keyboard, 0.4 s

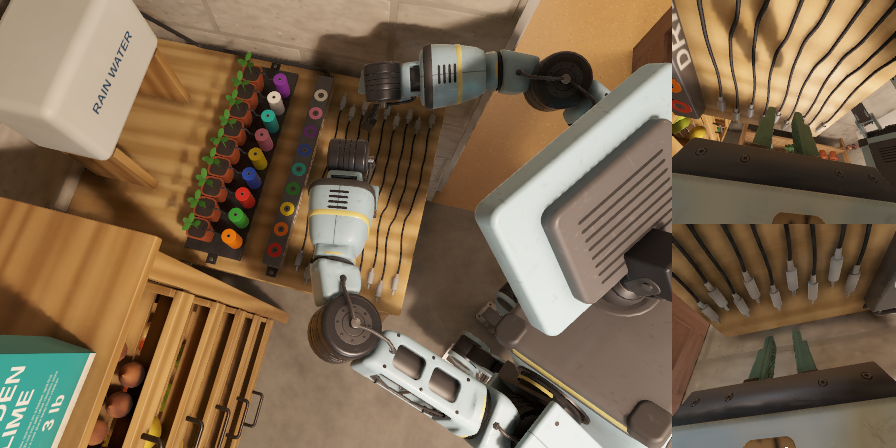R 75 949 582, 13 88 47, -97 2 24, 24. L -18 959 249, 0 91 -41, 99 -6 -13, 24. Base. Camera 1030, -5 96 26, 100 5 0

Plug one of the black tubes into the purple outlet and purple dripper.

R> a2 f6 w12 i1 q1 L> a3 r1 s1 k5 e5 j4
